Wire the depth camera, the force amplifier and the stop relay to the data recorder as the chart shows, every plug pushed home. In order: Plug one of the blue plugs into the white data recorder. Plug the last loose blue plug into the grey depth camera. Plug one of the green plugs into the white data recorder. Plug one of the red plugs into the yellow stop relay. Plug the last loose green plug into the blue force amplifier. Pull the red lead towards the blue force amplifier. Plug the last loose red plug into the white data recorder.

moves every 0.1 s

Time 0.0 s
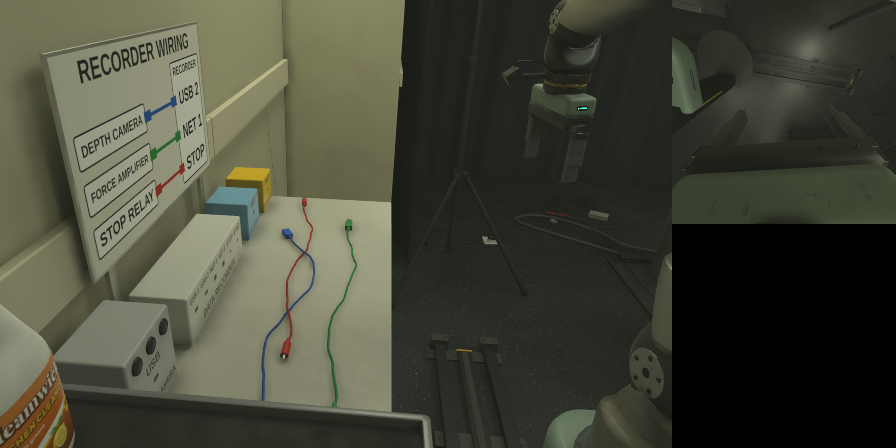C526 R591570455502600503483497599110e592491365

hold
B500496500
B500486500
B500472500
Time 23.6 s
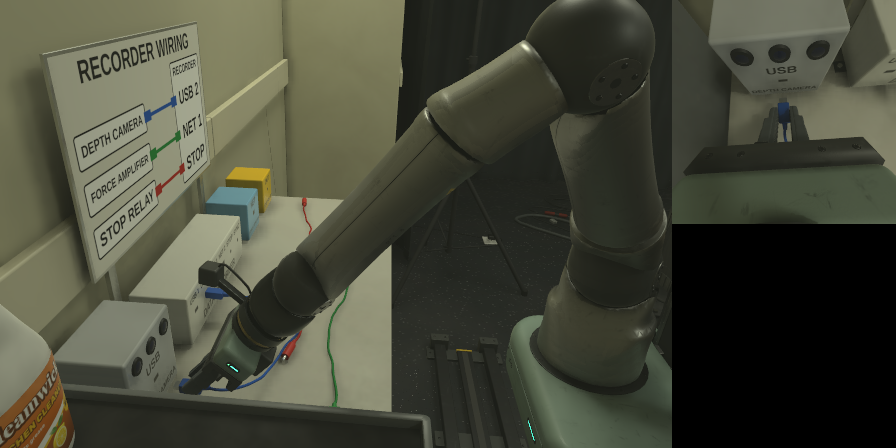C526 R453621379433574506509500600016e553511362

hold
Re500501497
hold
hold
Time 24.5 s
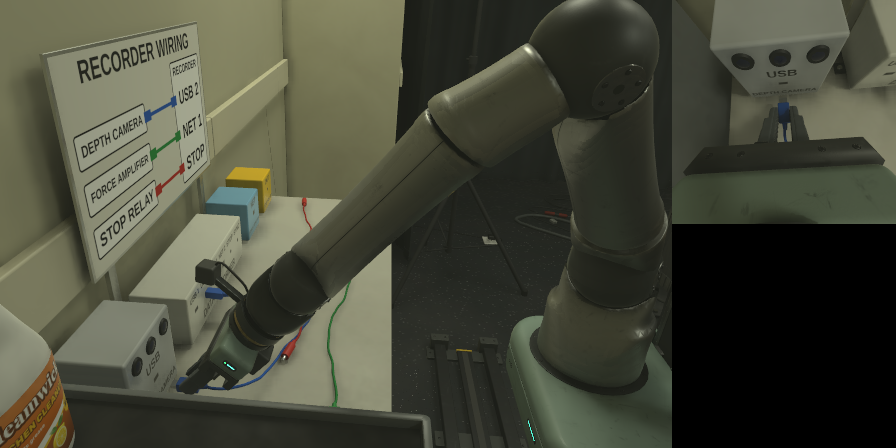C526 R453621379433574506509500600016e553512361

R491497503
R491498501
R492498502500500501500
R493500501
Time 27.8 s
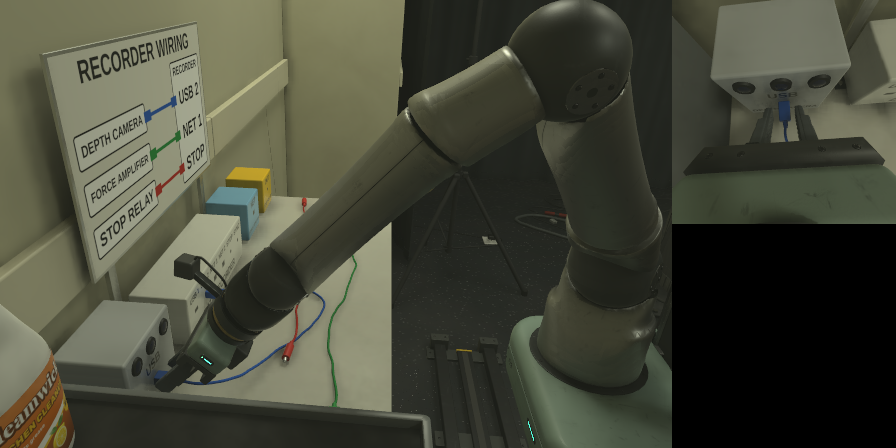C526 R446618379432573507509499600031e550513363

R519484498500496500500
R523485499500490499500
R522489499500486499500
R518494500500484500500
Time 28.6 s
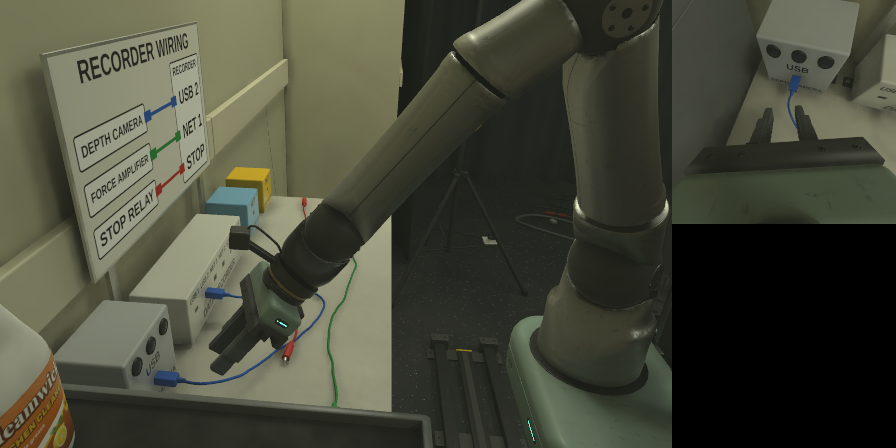C526 R462611379434573483473499596031e562500379

R519498500500483500500
R519499499500483500500
R519499499500483499500
R519499500500483499500
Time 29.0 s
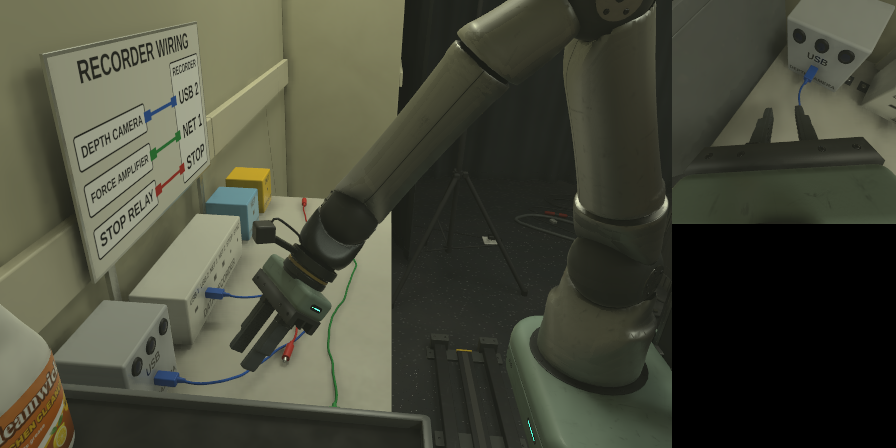C526 R472610378443574464446499584031e564498386

R519500500500483500500
R519501500500483500500
R520501500500483499500
R520501501500483499500
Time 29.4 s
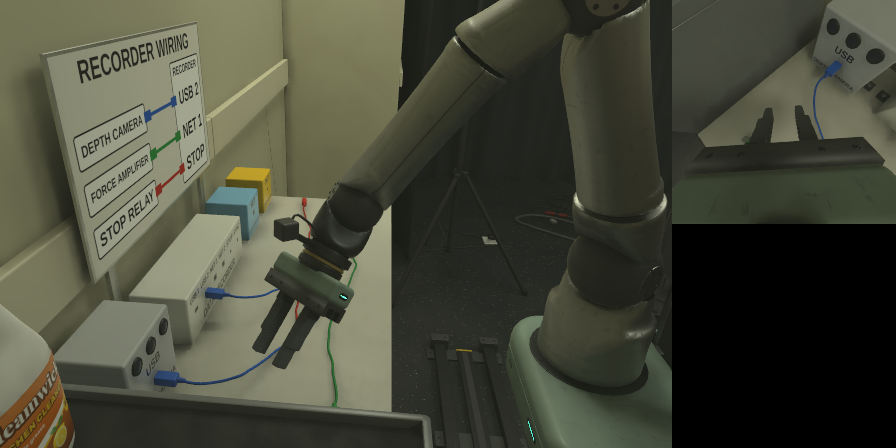C526 R480610379452574452428499570031e564498389

R519502501500483499500
R519503501500484499500
R519503500500484500500
R519504500500484500500
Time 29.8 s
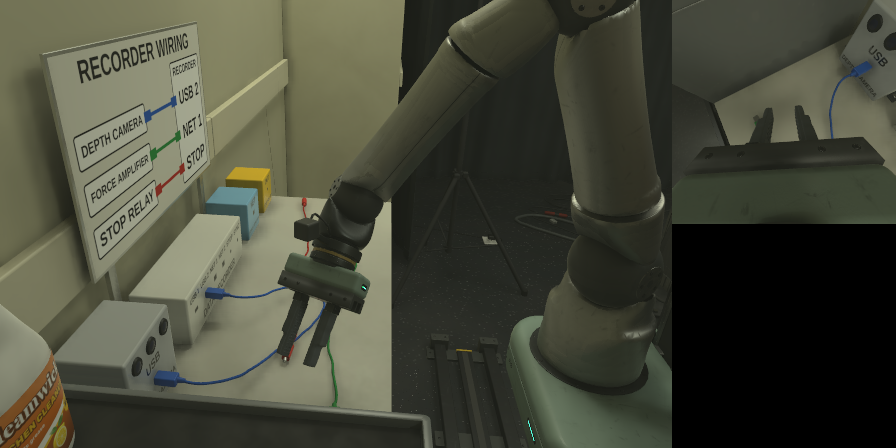C526 R488611379467574442413499549031e562498391

R517505499500484499500
R516506499500485499500
R516508499500486500500
R514510498500486500500
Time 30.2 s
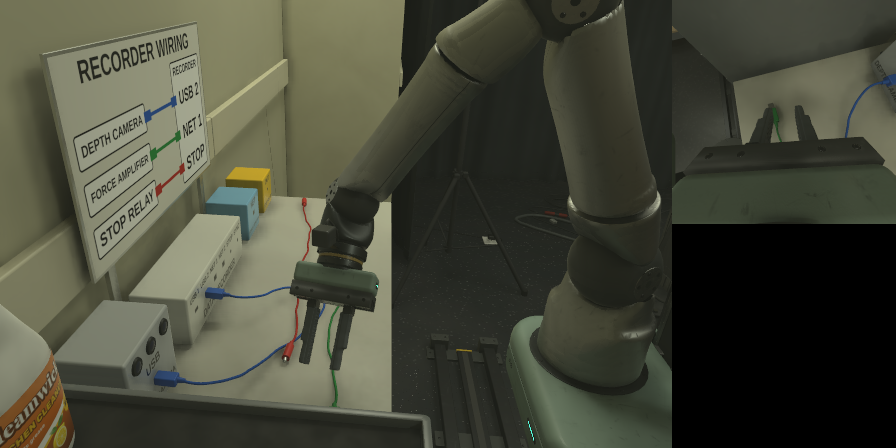C526 R497613379483574435403499524031e558500391

R512513495500487499500
R509515493500489499500
R505512495500493500500
R501508497500497500500
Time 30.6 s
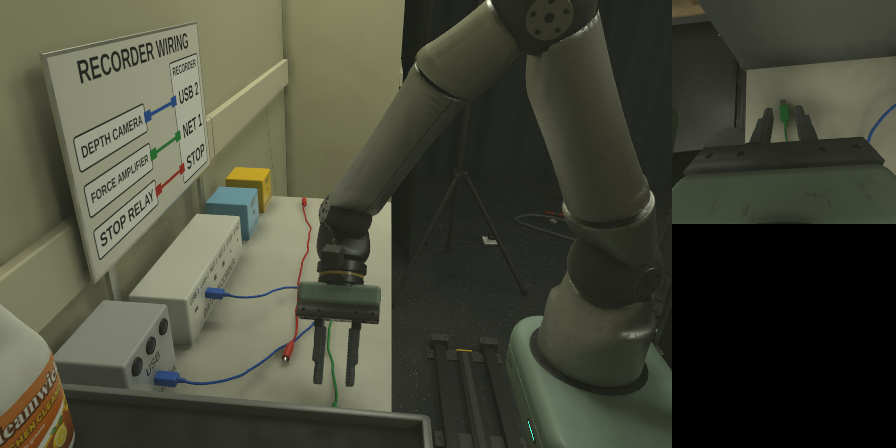C526 R501619377495574434400500508031e552503390

R500504498
R500502499500499500500
hold
hold
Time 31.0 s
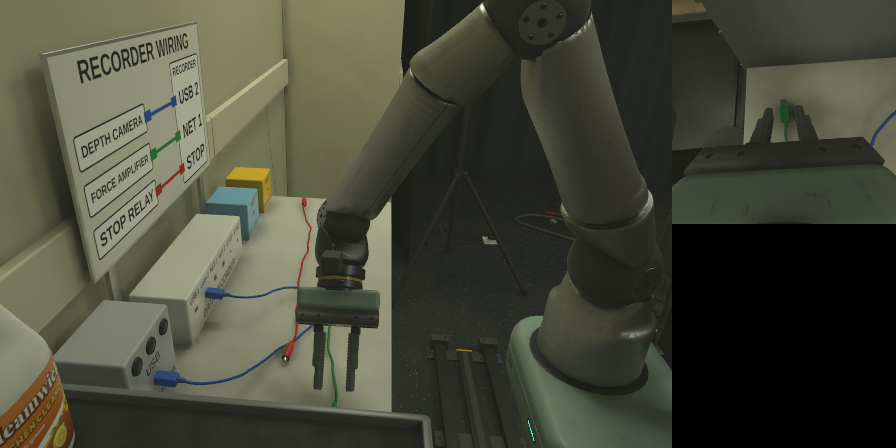C526 R501620376496574433400500507031e551504389

hold
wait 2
R500506497
R500511495
R500514496
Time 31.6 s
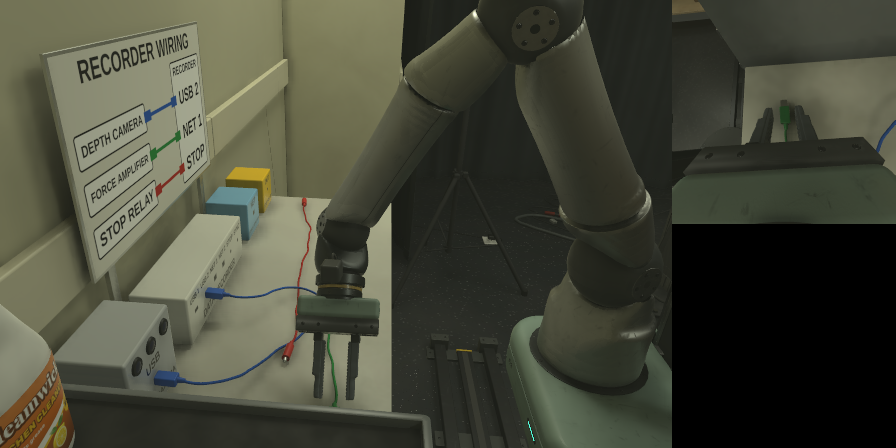C526 R501624375496574433400500507031e549505388

R500515497
R500515497e487509493
R500512497
R500507498
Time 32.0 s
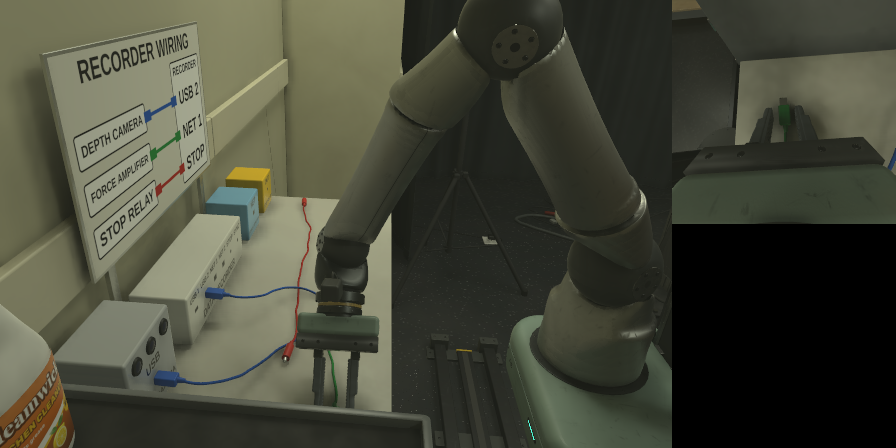C526 R501629374496574433400500507031e544509386

R500503500
R500501500
hold
hold
R500500500500499500469
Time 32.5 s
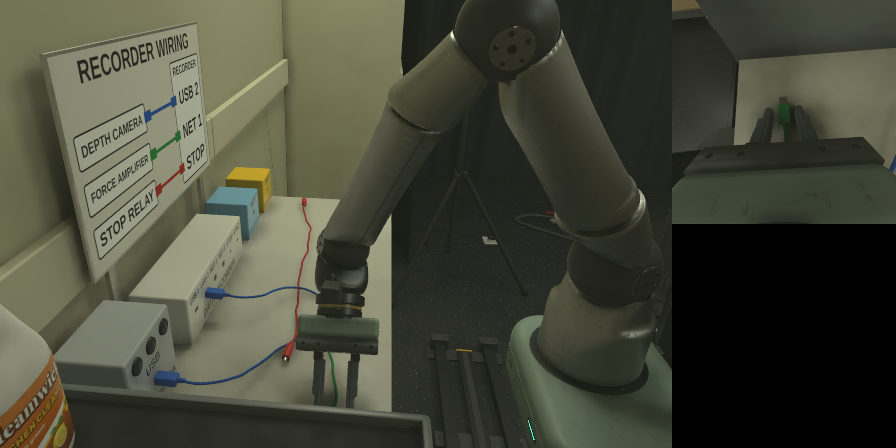C526 R501630374496574433400500507031e543509386

hold
hold
hold
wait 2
R499491501500501500500
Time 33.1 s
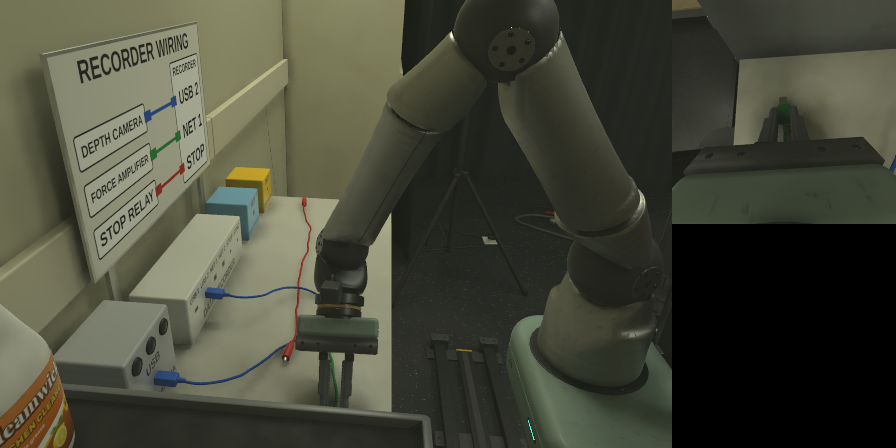C526 R501630374496574433400500506016e543509386

R498482503500503500500
R495478510500508500500
R491479517500513500500
R488481522500516500500
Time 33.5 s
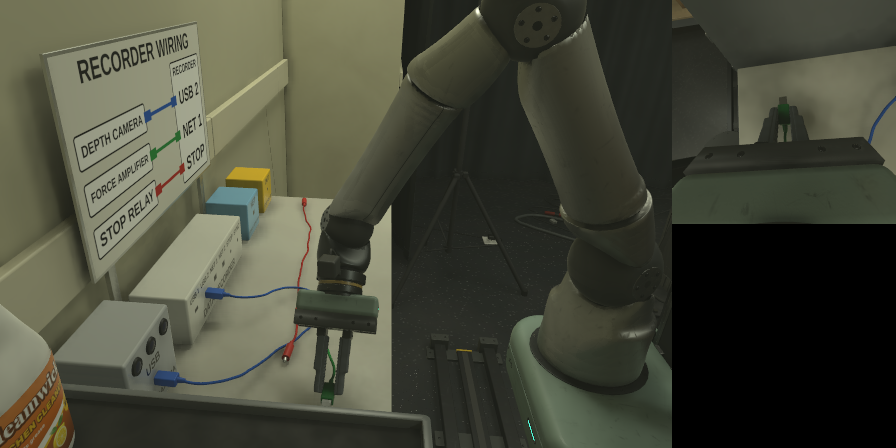C526 R499621378488574434402500518016e551504389

R487485523500517500500
R487487524500518500500
R487488525500518500500
R487490526500518500500
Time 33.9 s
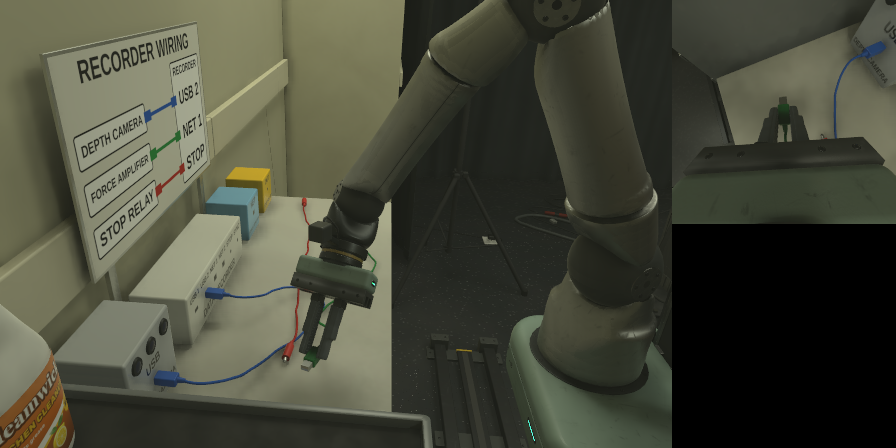C526 R493615388471574440410500544016e557500394

R487492526500518500500
R487494527500518501500e505498502
R487496527500518501500
R487498527500518500500
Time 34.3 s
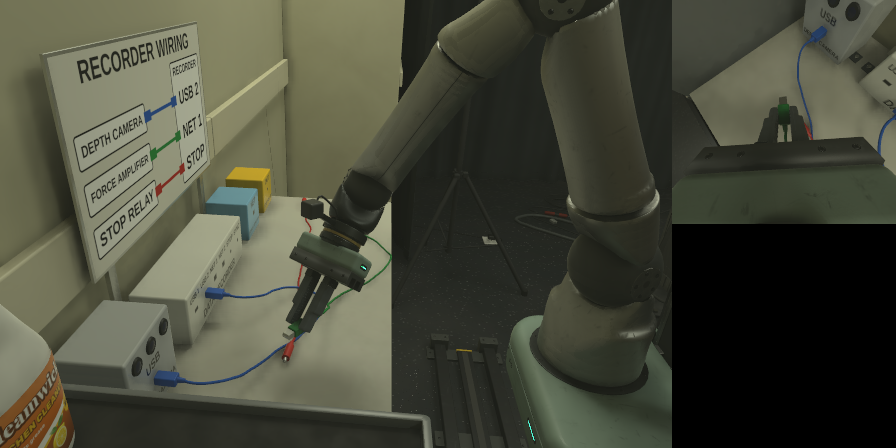C526 R488612399457574449423500564016e559499395

R487498529500518500500
R486500529500518500500
R487501529501518500500
R487502529501518500500
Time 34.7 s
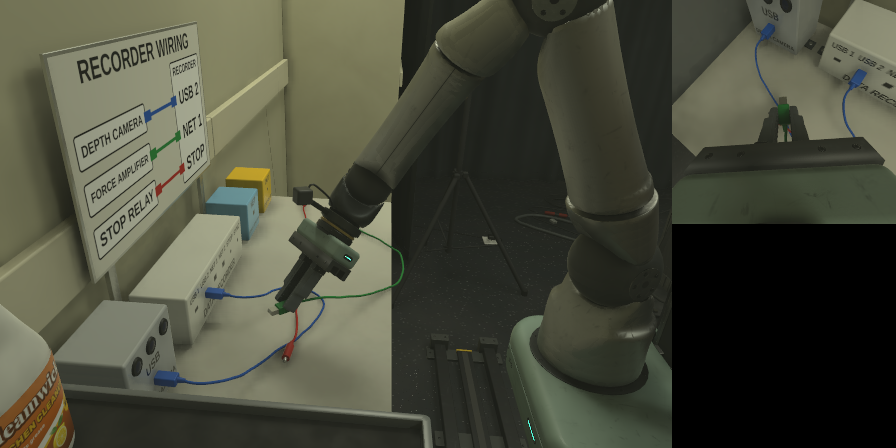C526 R481612412445574462444500583016e558499396

R488503528500518500500
R488504529500518500500
R488504529500518500500
R488506528500518500500
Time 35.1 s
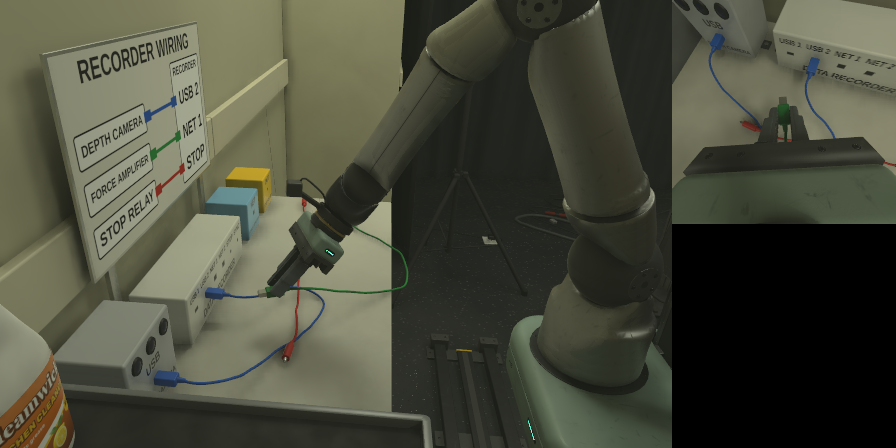C526 R475614426436574481472501596016e554501396

R488508527501517500500e484509494
R486509526501517500500
R483509523500516500500
R479510520500513500500
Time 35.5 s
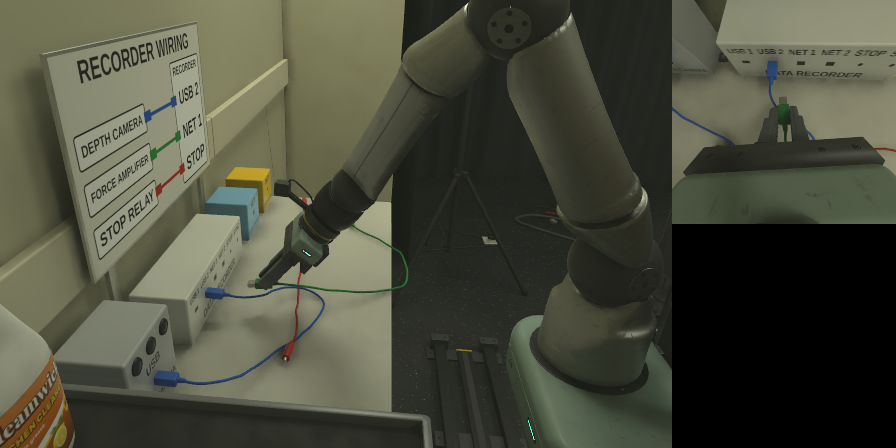C526 R468618437433575498498500600016e547505394

R476511516500511500500
R482509509500507501500
R491504503501503501500
R496501500
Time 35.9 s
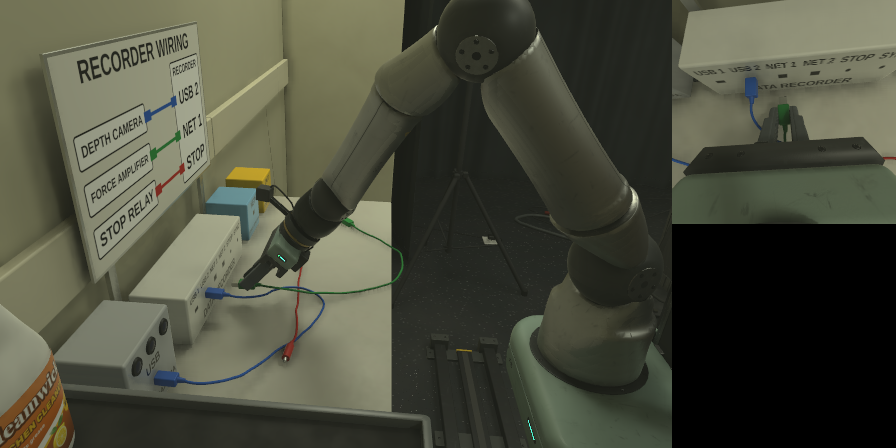C526 R461621442433574506509500600016e539511392

R497500500
R499500500
hold
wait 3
R498498501
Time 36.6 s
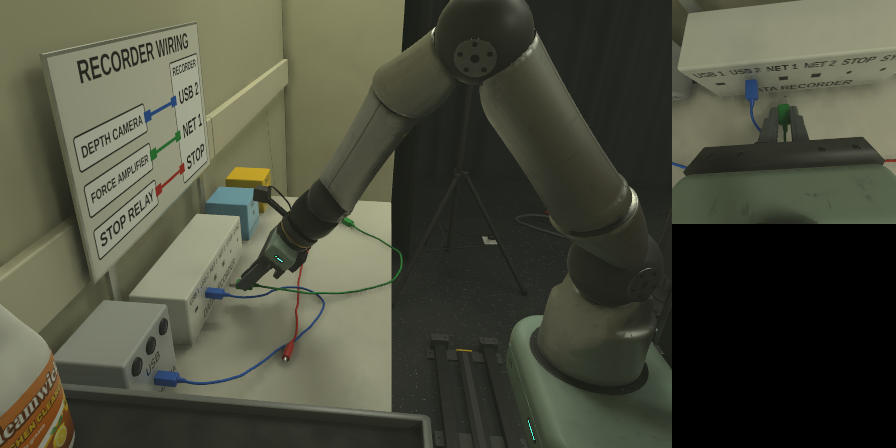C526 R460621442433574506509500600016e539511392

R495496502500501500500
R493495502
R491496501
R490497501500500499500
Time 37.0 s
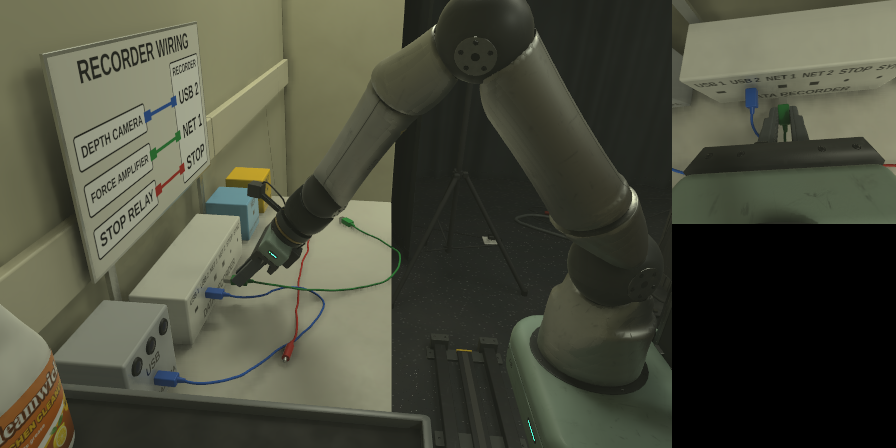C526 R457620443433574507510500599016e539511393

R491499501
R493499501
R494500501
R494500501
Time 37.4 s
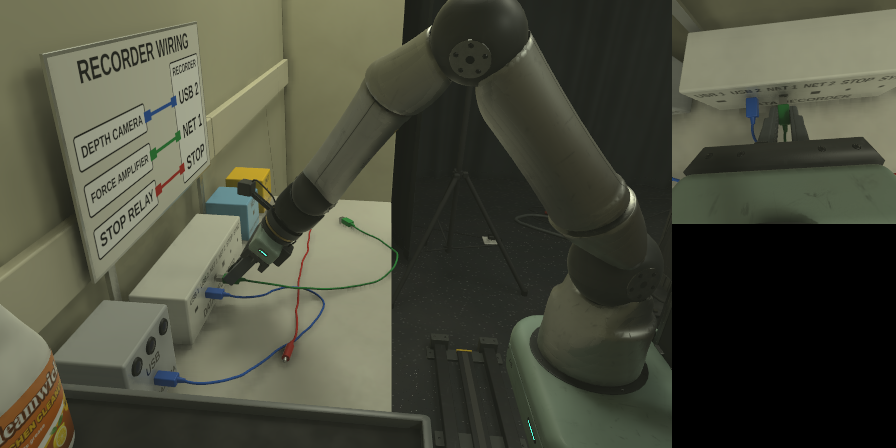C526 R454619443434575507510500599016e538512393

R494500501
R495500500
R493501500
R492501500
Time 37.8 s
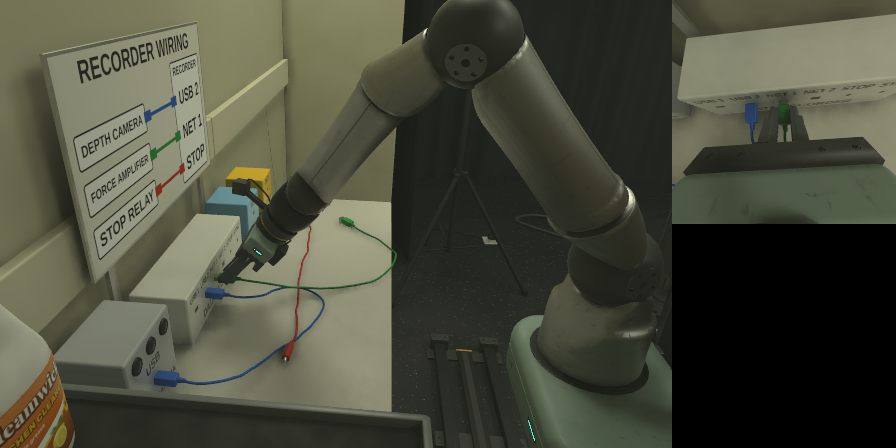C526 R451619443434575507510500599016e537513394

R492501500
R491501500
R490501501
hold
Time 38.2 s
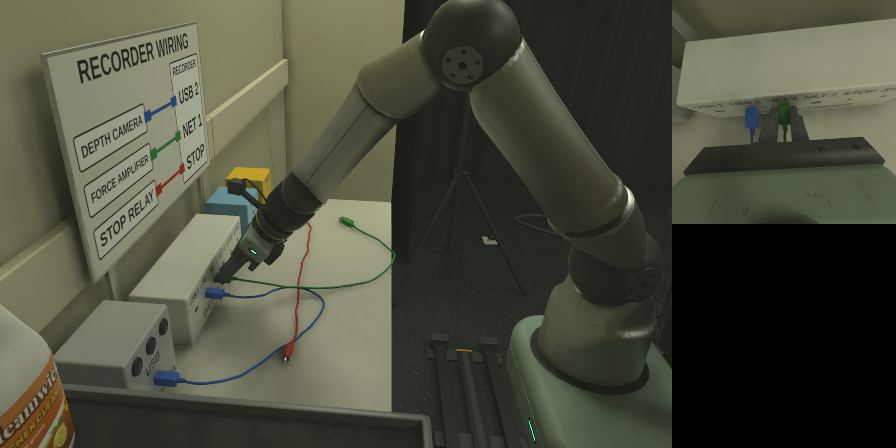C526 R450619443434575507510500599016e536513394

hold
R497501500
R501501499
R502501499
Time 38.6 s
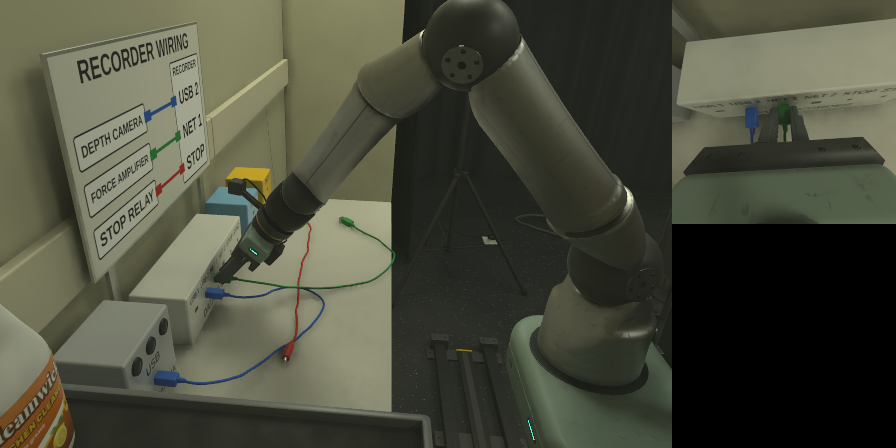C526 R450619443434575507510500599016e536513394

hold
hold
R502501499499500500515
hold
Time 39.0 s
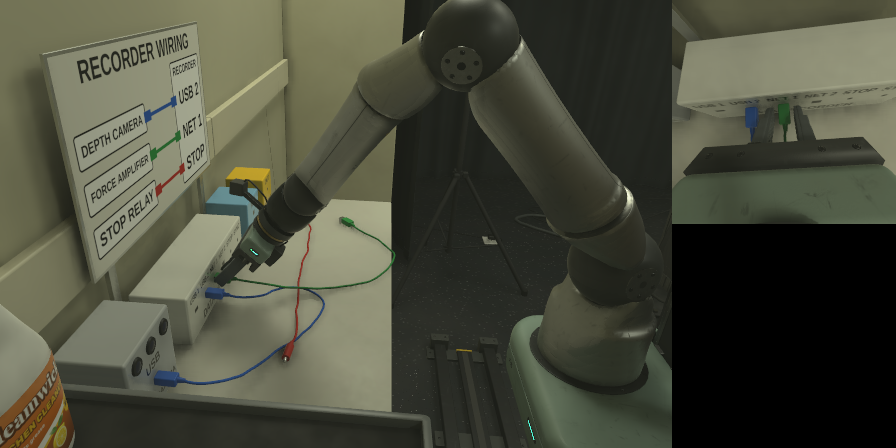C526 R450619443433574507511500599031e536513394

R501500500
hold
hold
hold
R505494499
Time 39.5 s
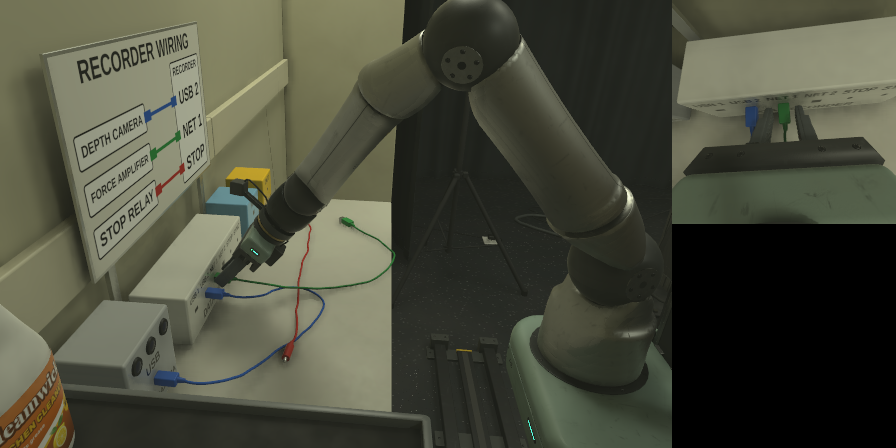C526 R450619443434574507510500599031e536513394

R512488500
R520483508501504500500
R525483517501508500500
R527487527500512500500
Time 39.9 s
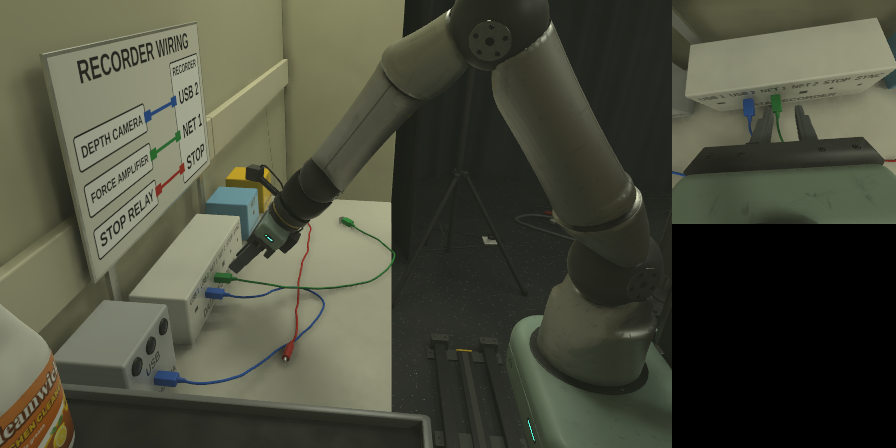C526 R457614446434574510515500599031e544507395

R526493536500515500500
R525496540501516500500
R525496541501517501500
R523496542501517501500
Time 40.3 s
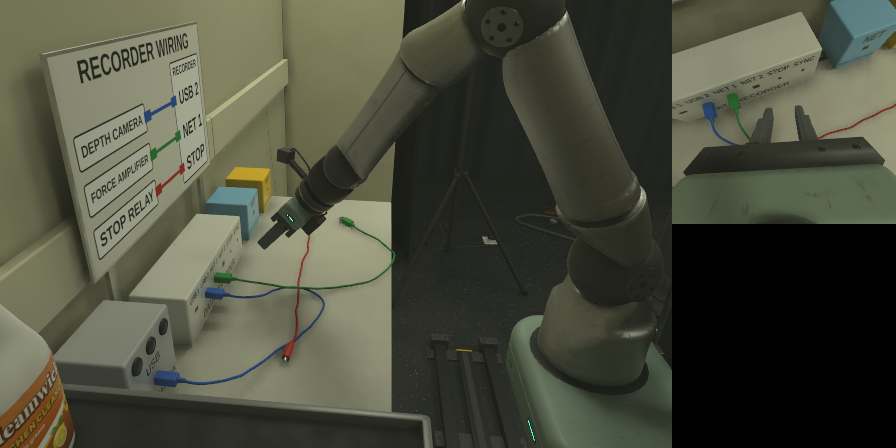C526 R469610462437574525537499593031e548504397

R519496542501516500500
R516497543501517500500
R514498544501517501500
R512499545501517501500
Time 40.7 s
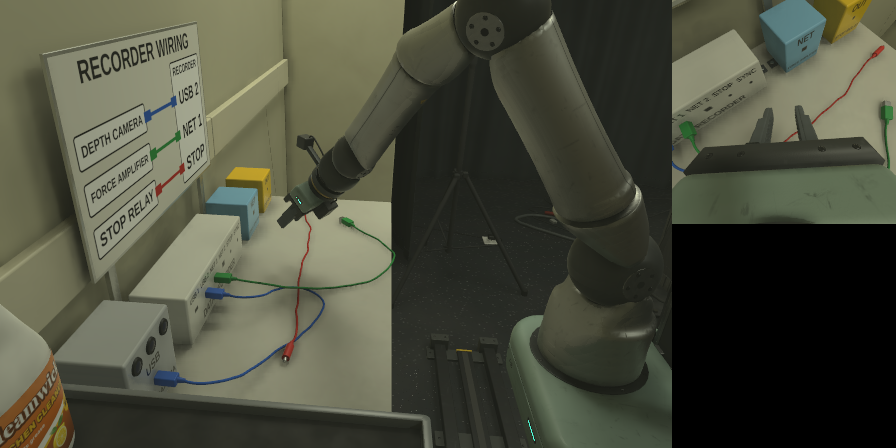C526 R477609481446573542560499580031e545506401

R509499546501517500500
R507500546501516500500e495505528
R507501546501516501500e501503537
R506501545501516501500e509502545
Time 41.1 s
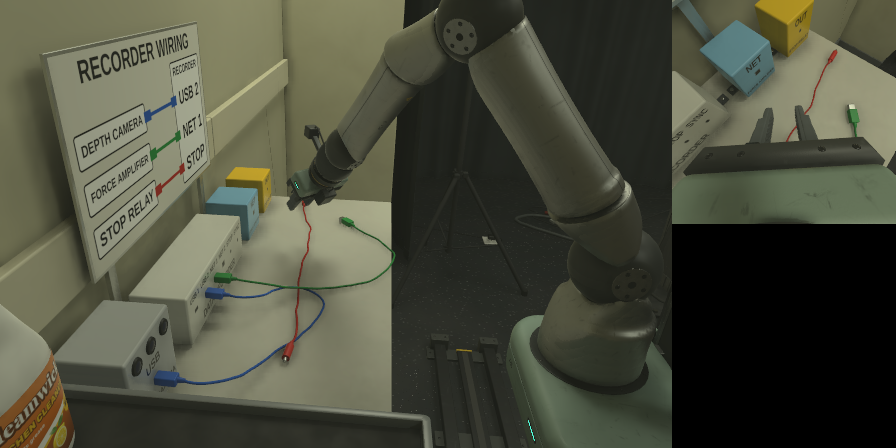C526 R480609502457572555578498563031e542508413

R504500543501516501500e511504547
R502500544501516501500e505509542
R502503545500516501500e497515535
R500505545500516501500
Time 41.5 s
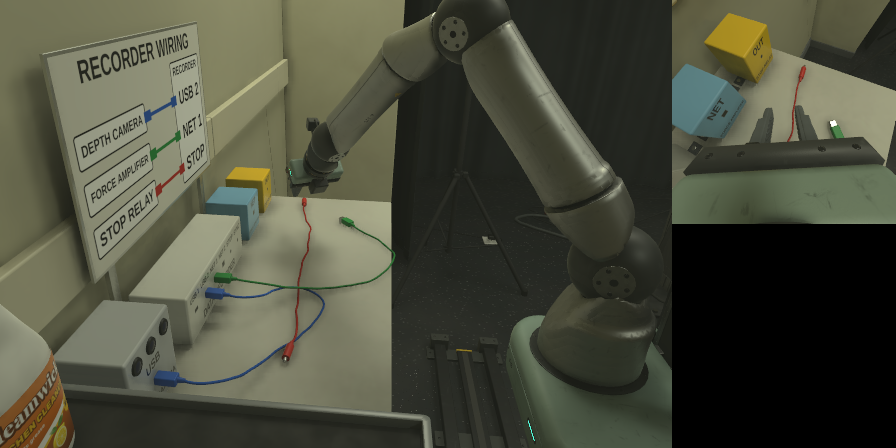C526 R482609522472571565591499541031e544512432

R499506544501516500500
R498508542501515500500
R498511539501513501500
R499515534501511501500
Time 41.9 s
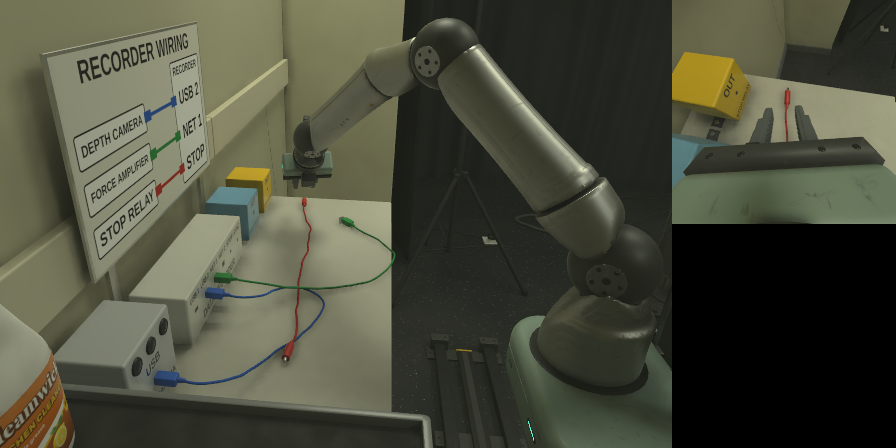C526 R481613541488570570598500518031e539524446

R499519527501509500500
R499516517501505500500
R500509508
R500503503
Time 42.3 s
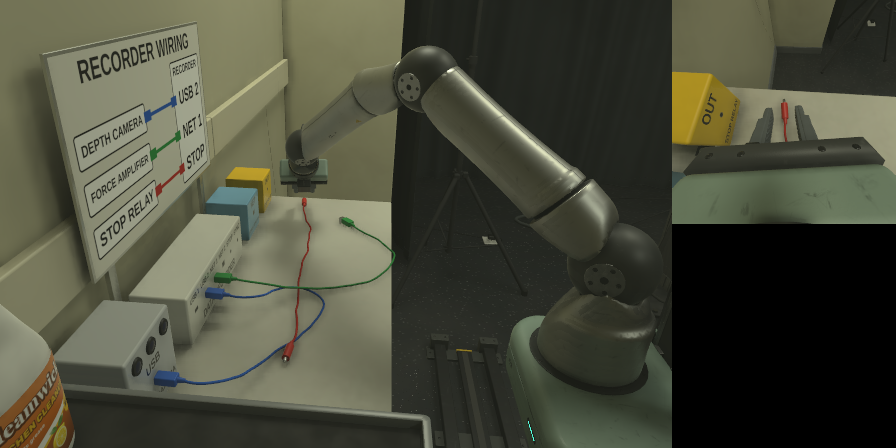C526 R481620552495570571600500507031e536533452

R500502502500501500500
Re496502497
hold
hold
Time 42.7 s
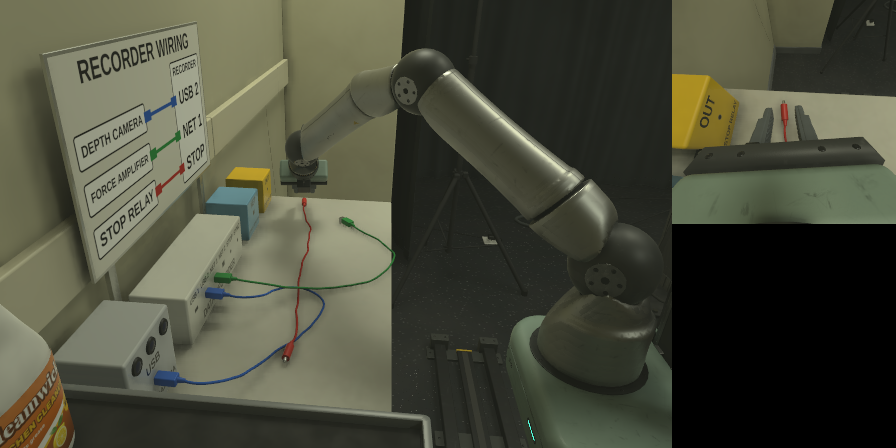C526 R480621552496570572600500506031e534534451

hold
hold
R499505503
R500510506
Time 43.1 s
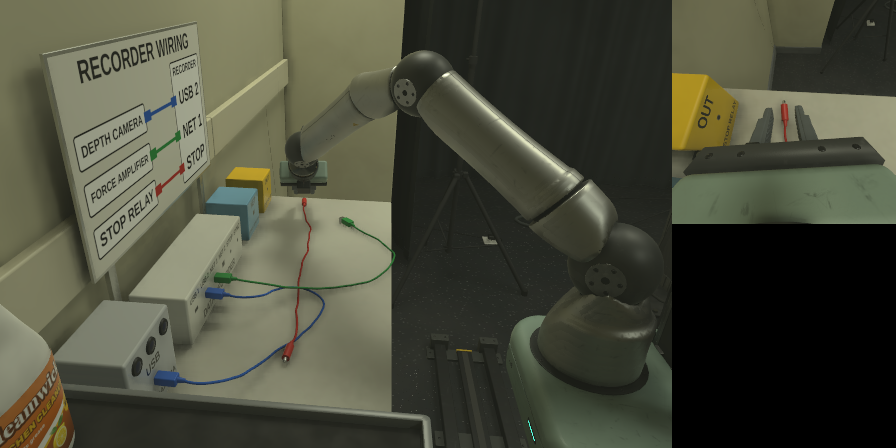C526 R480622553496570571600500506031e534535452

R500514507
R500515507
R500516505500501500500
R500512503
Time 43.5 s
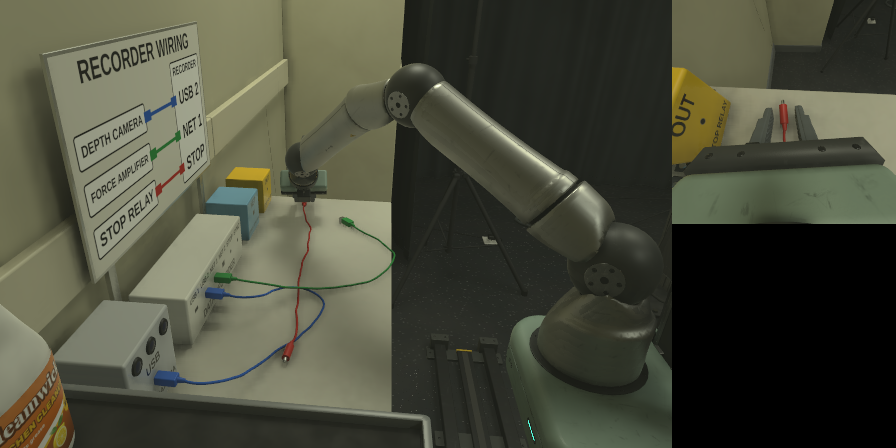C526 R480629555497570571600500505031e532540455

R500507501
R500503501
R500502500
hold
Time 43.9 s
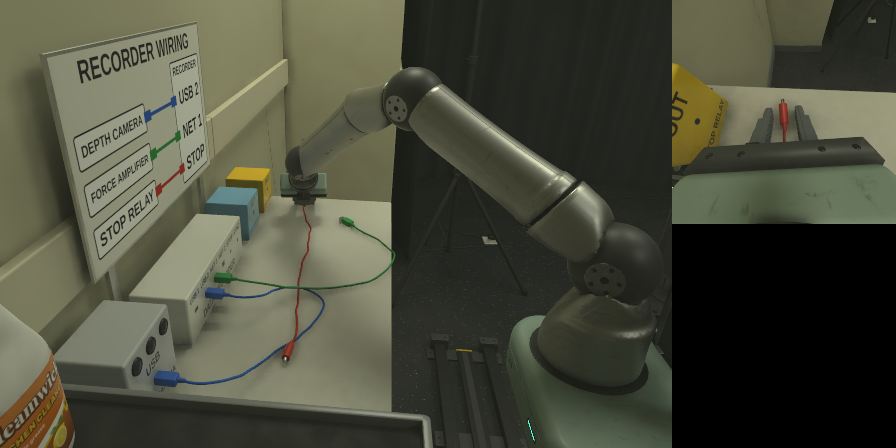C526 R480630556497570572600500505031e532541455

hold
hold
R500500500500500500469
hold
hold
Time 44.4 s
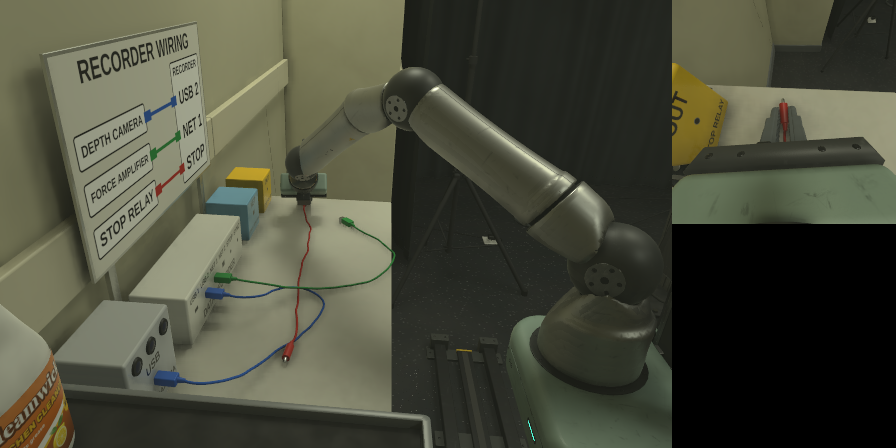C526 R480630556497570572600500505011e532541455

hold
hold
hold
hold
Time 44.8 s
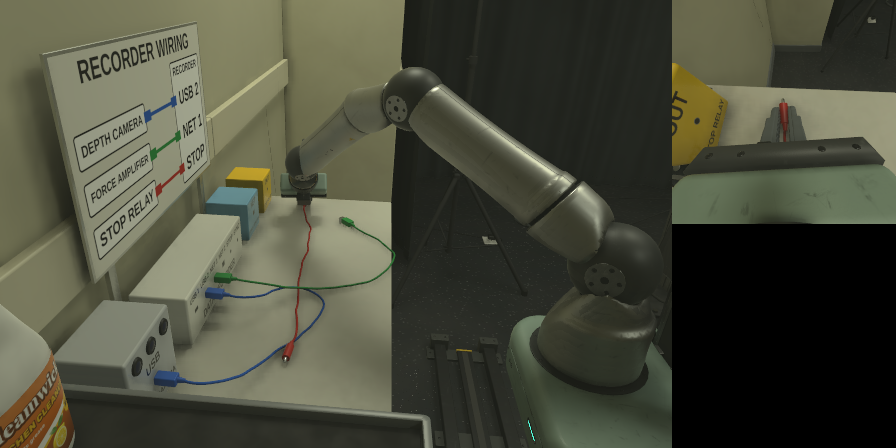C526 R480630556497570572600500505011e532541455

R500491500500499500500
R499482500501497500500
R498482500503492501500
R496488500504487501500
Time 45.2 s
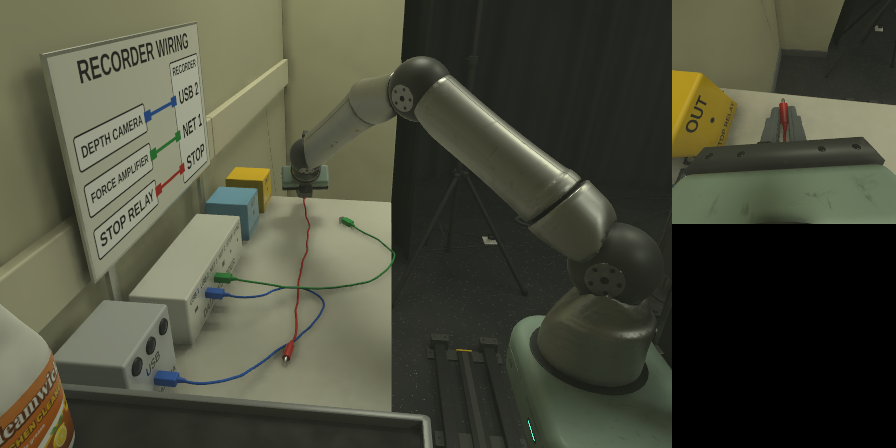C526 R480624556490568573599500514011e534537454

R495493499504483501500
R495496499504482501500
R494498498504482501500
R495499497503482501500e475510475
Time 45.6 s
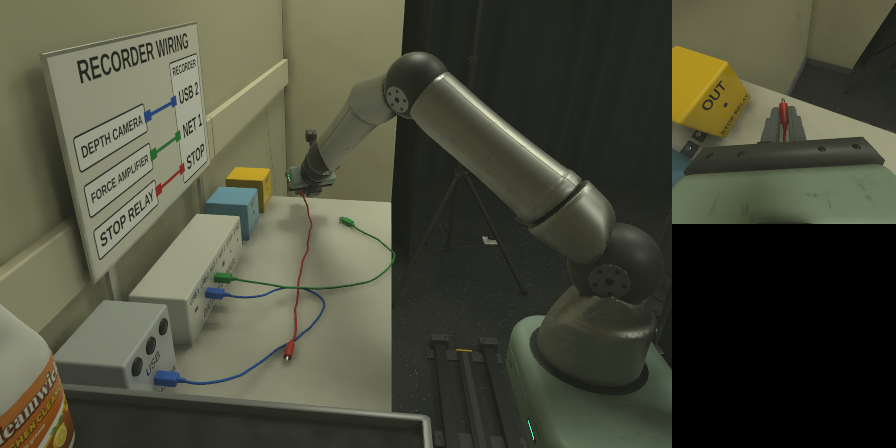C526 R477623555468563571591500541011e531535448

R495498497502482501500
R494496498503482502500
R495497498502482501500
R495497497501482501500
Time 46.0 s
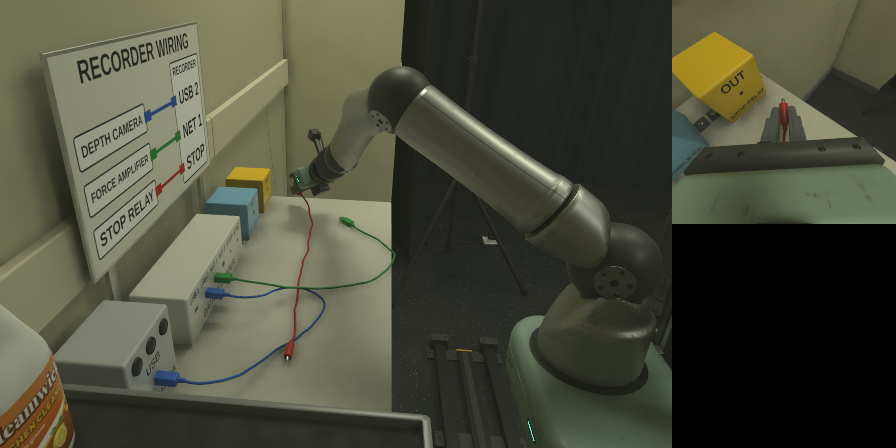C526 R475621554449561561577500564011e525539442

R496498497500483501500
R495500496500482500500
R496500496499482499500
R497499497498483498500
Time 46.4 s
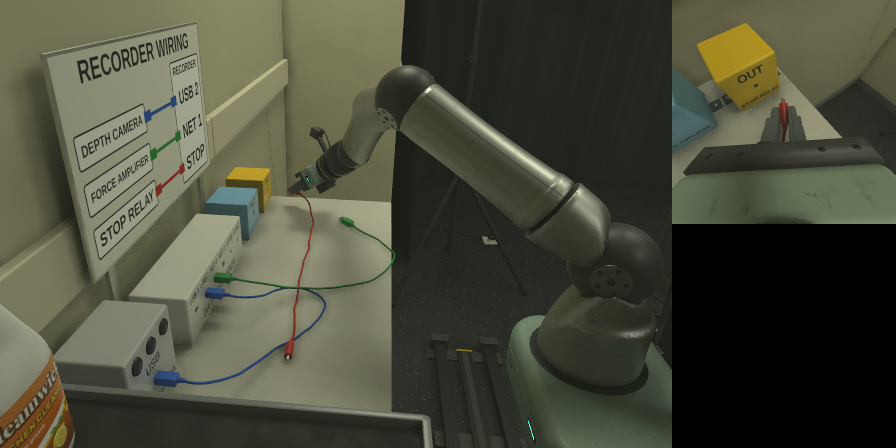C526 R473621552435561545557500582011e528540448

R497499496498484498500
R496500496499484498500
R496500496499485498500
R497500497499486497500
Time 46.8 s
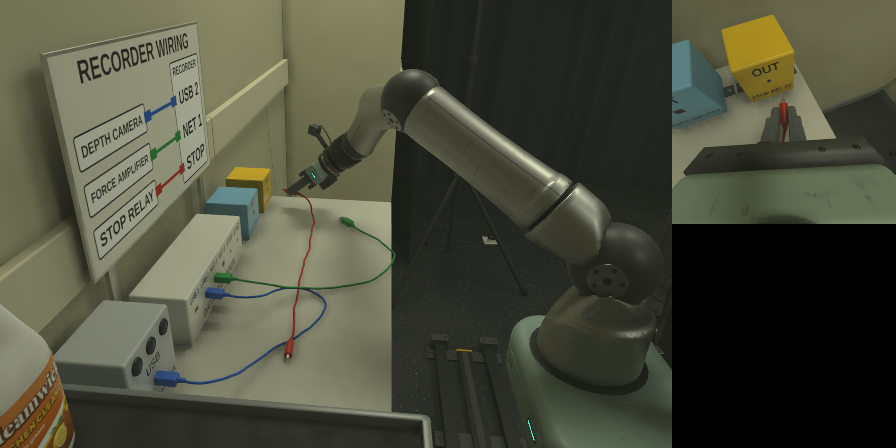C526 R472621550429565527535500594011e531542454

R497500497499486497500
R496501497499486497500
R496502498499488497500
R496502498499489497500
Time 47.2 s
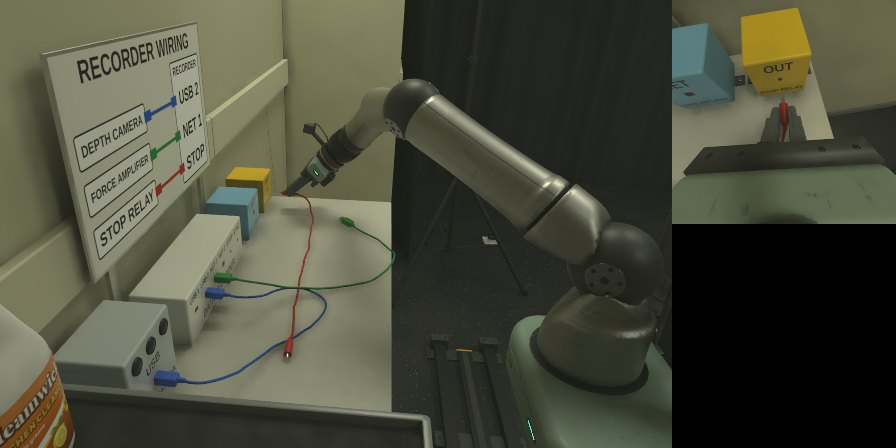C526 R470621549428569512516500599011e532547460

R497501499499492498500
R499501499500496499500
R499500499500498500500
hold
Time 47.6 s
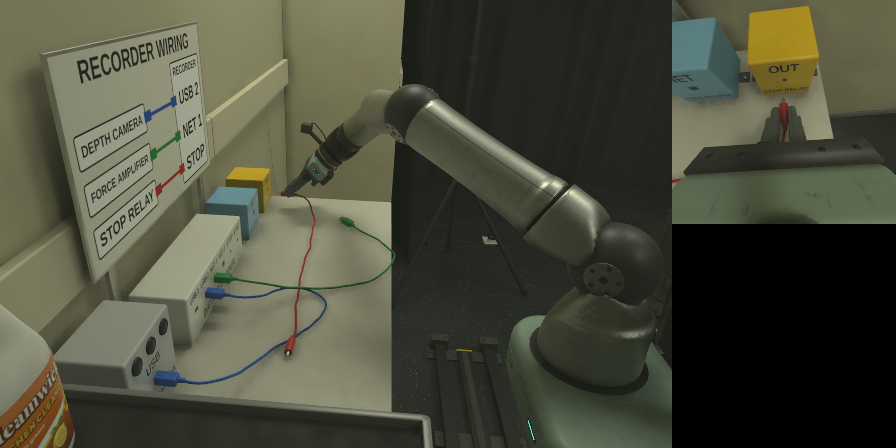C526 R469622548429570507510500600011e533549462

R500500501
hold
hold
hold
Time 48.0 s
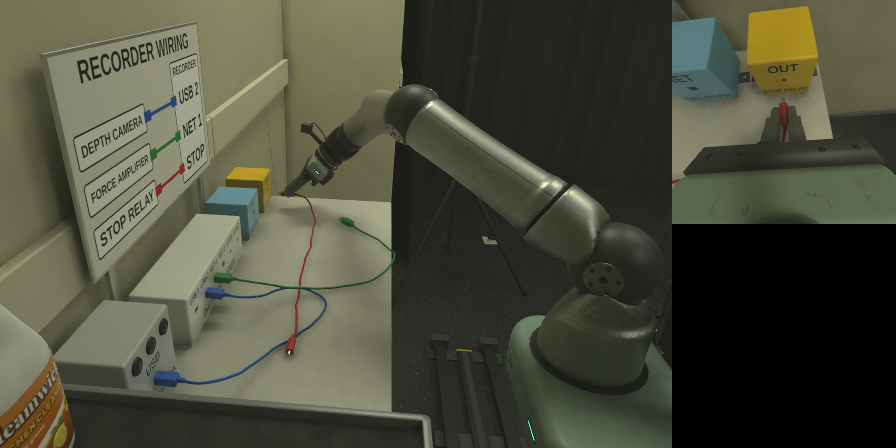C526 R469622549429570507510500600011e533549462

hold
hold
hold
hold
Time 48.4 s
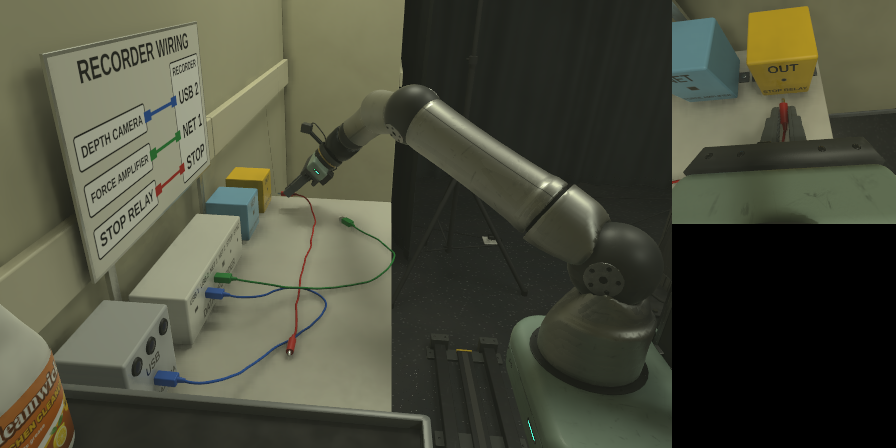C526 R469622549429570507510500600011e533549462

hold
hold
hold
hold
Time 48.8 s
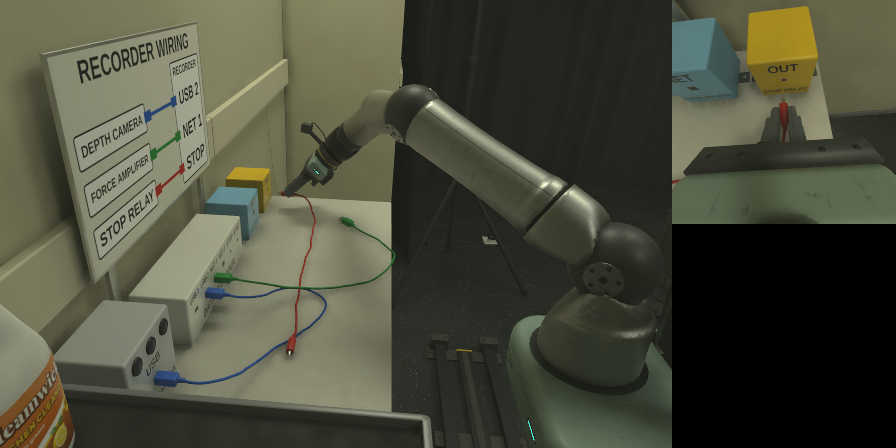C526 R469622549429570507510500600011e533549462

hold
hold
hold
hold
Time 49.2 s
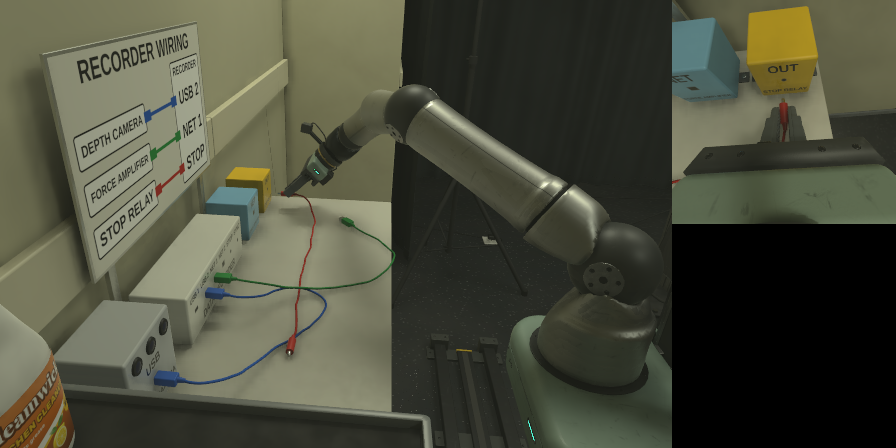C526 R469622549429570507510500600011e533549462

hold
hold
hold
R498498501
